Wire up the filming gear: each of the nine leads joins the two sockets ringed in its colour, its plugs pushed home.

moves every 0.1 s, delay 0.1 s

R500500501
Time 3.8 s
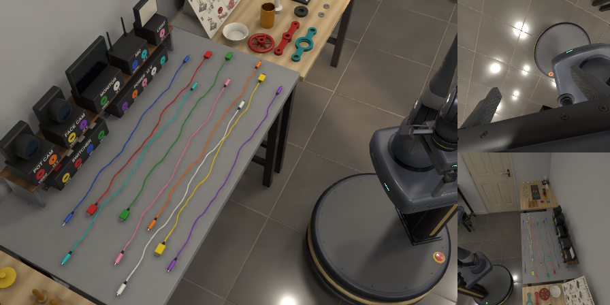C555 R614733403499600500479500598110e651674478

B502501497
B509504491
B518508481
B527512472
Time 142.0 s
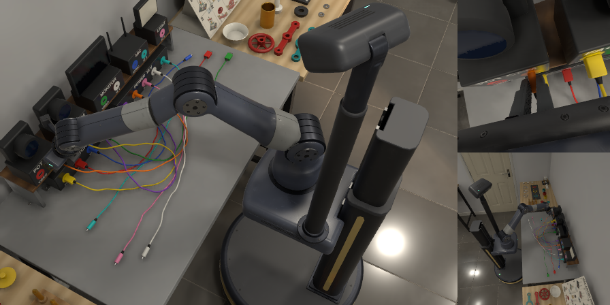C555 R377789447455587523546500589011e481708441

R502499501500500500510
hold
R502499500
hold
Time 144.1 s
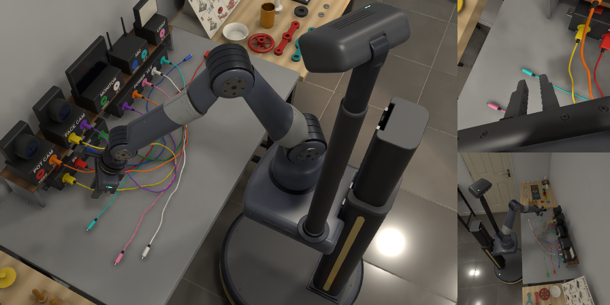C555 R407790421451586489478500598021e502689440

R522511482500481500500
R521510482500481500500
R521511482500482500500
R522511482500482500500
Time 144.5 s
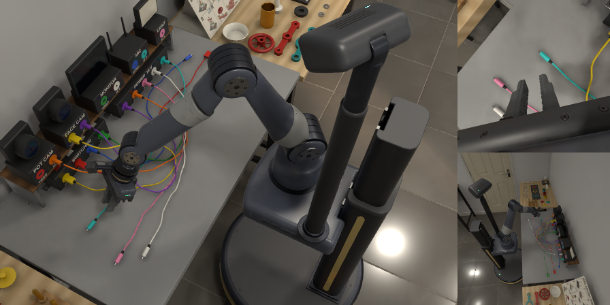C555 R417796412457587475449500586021e503688439

R522511482500481500500
R522511482500481500500
R522511482500481500500
R522511482500481500500
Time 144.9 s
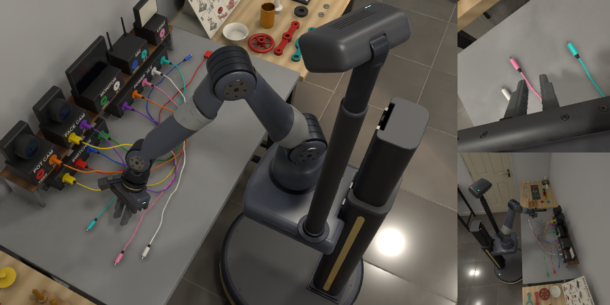C555 R426801404465587464427500569021e503689438

R522512481500482500500
R523513480500482500500
R523514481500483500500
R521517484500489499500
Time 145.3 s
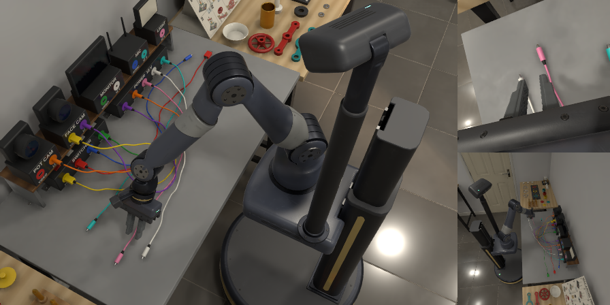C555 R436807395476587456411499546021e501691435

R516518488500495499500
R509511494
R503504499
hold
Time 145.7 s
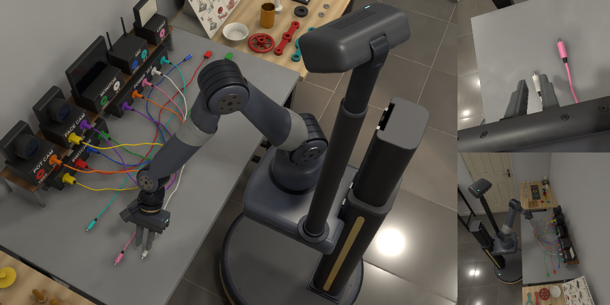C555 R441813390481587454408500539021e499693432

hold
hold
hold
R500499500
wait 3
R501509501500499500500
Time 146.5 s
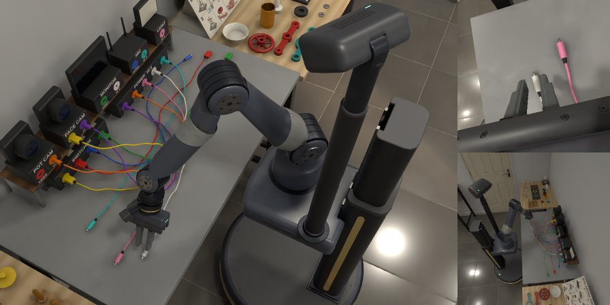C555 R441813390481587454408500540021e498693432

R502519502500498500500
R501521502
R501517502500499501500
R501512501
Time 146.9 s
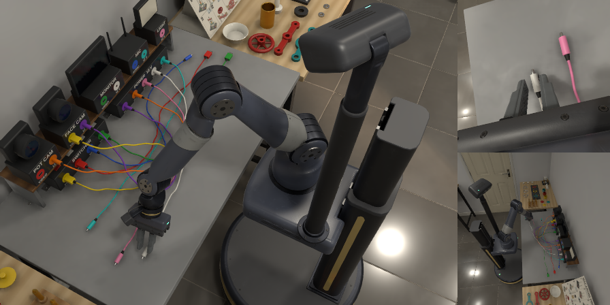C555 R441820391482587454407501538021e494697430

R501508501
R501503501
hold
hold
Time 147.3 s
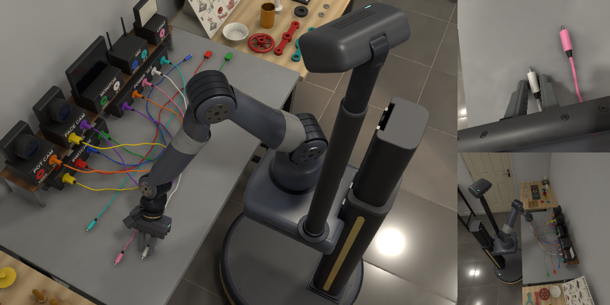C555 R441824391481587454407500537021e492699430

R501500500500500500479
hold
hold
hold
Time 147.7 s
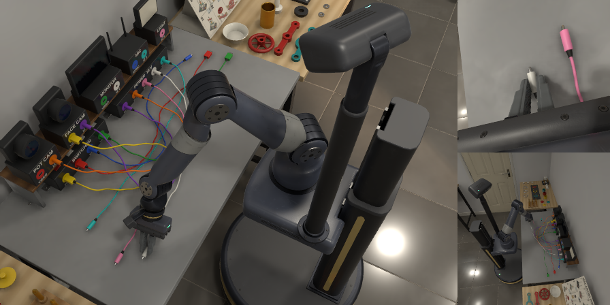C555 R441824391481587454407500537012e492699430

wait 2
R500489502
R500477506
R499469520500504500500
R497468533499508500500
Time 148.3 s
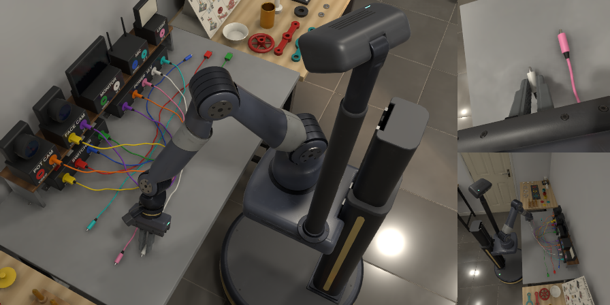C555 R441819392481587454407500537011e495696431

R496474540499513500500
R497481542500517500500
R497486542501518500500
R496488544501518500500
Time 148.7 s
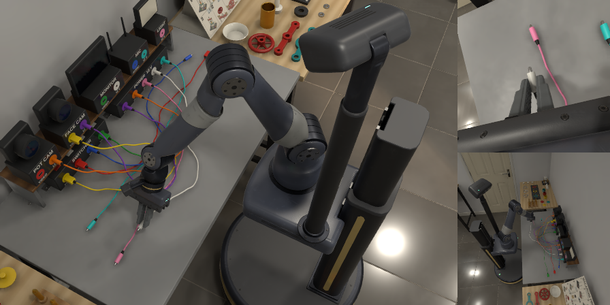C555 R439808408473586457416500554011e503688441

R496491544500518500500
R497492544500519500500
R496492544500519500500
R496492544500518500500
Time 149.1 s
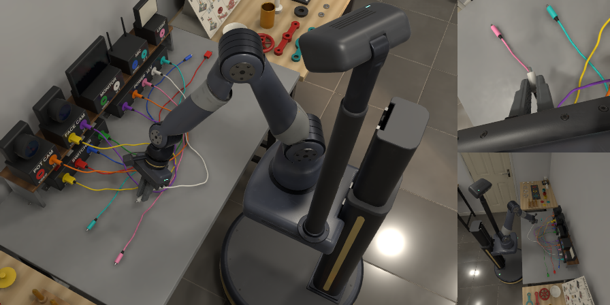C555 R437804427462586467434500575011e509685448

R496492544501518500500
R497491544501519500500
R496491543500519500500
R496492544500518500500
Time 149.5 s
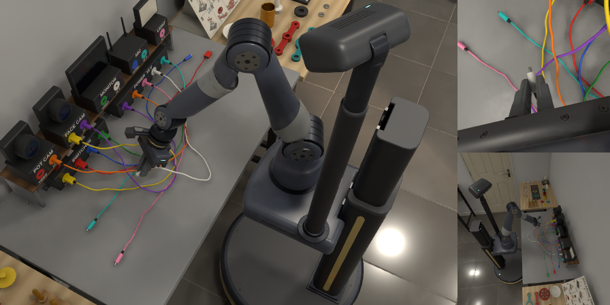C555 R436800446455587479457500590011e513683453

R496493544500518500500
R496492544501518500500
R496492544501518500500
R496492544500519500500
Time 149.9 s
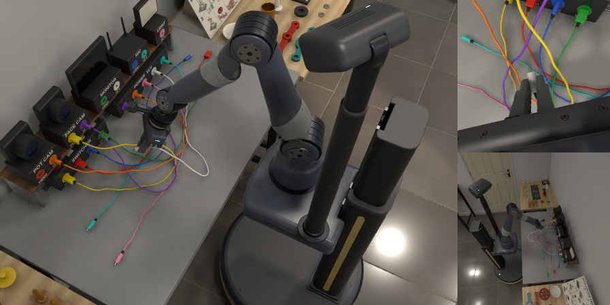C555 R434797465451587492484500599011e516682458

R496492544500519500500
R496492543500518500500
R494492543500519500500
R492492543501519500500
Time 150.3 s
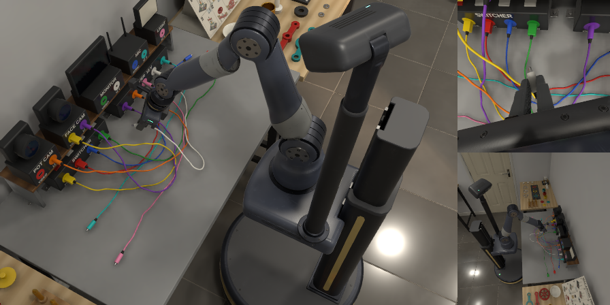C555 R432793485451587505512501599011e516682462

R490493543501518500500
R487493544500517501500
R482494541500514500500
R478495536500509500500
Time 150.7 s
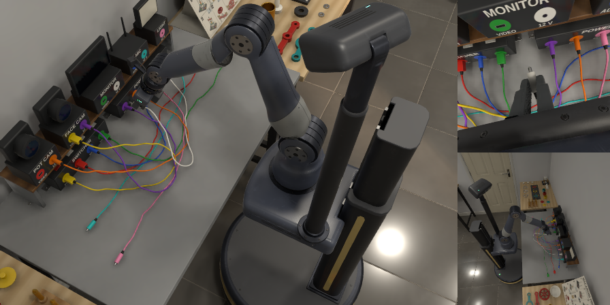C555 R427790504454587519538500592011e512685467

R479497526
R483498515
R491498505
R497499500
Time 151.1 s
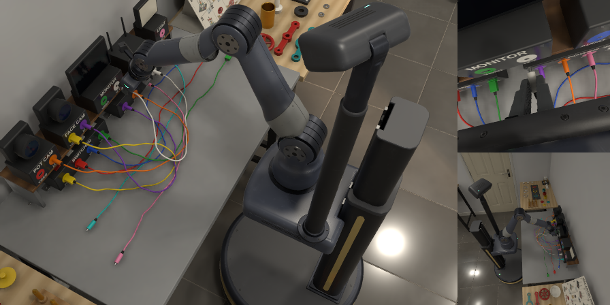C555 R419789515456587522546500589011e506690472

hold
R501499500
hold
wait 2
R499499501
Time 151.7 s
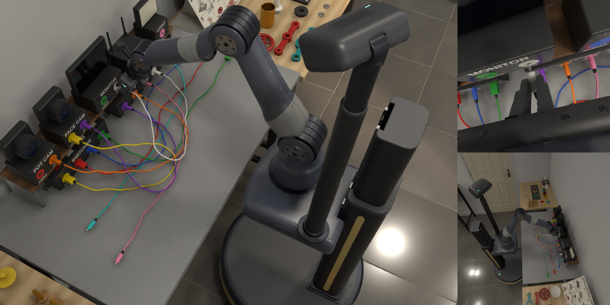C555 R417789516456587523546500589011e505690472

R496499503
R494500504
R493500504
R492498505
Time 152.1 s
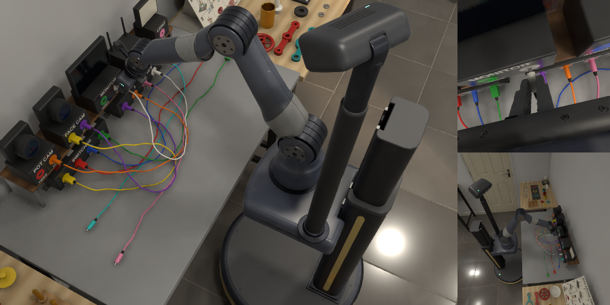C555 R415789517456587522546500589011e504691473

R490498506
R489498506
R491497505
R492498505
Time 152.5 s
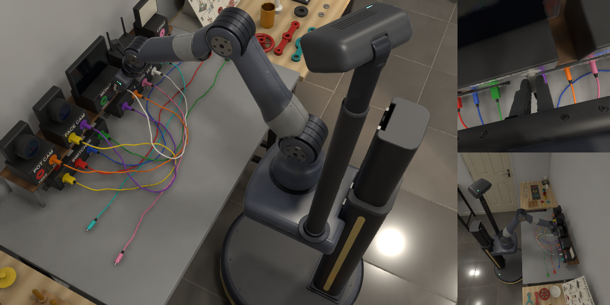C555 R414789518458588521546500589011e502693473

R497499502
R501499500
R503499500
R502499500
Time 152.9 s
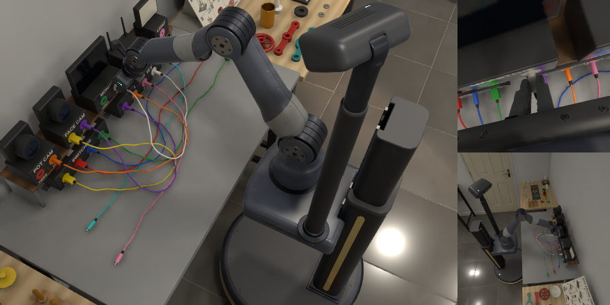C555 R414789518456587522546500589011e503692473

R502499500
hold
R502499500500501500510
R502499500500501500509
hold
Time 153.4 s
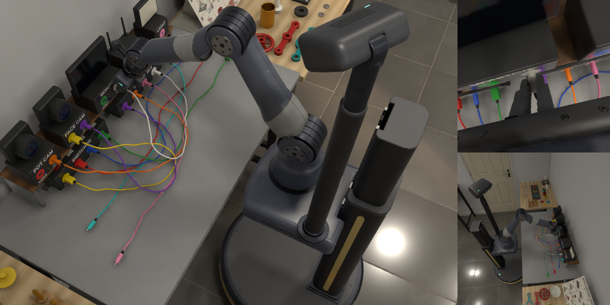C555 R414789518456587523546500589015e503692473

hold
hold
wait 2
R505491497500500500503
R512482496
